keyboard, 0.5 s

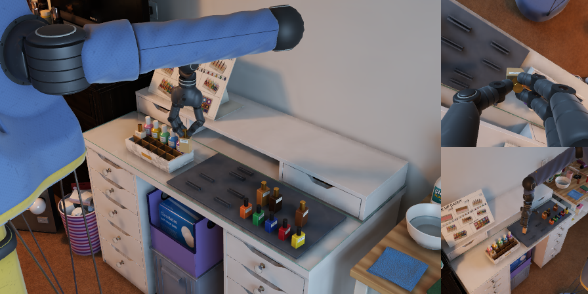R -131 924 1663, -6 100 2, -95 -7 29, 4, tips 0 -13 176, 15 14 178, -15 12 177. Base. Camera 1136, -1 51 86, 100 1 0

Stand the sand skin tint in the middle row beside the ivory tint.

> a78 f12 w87 e12 x4
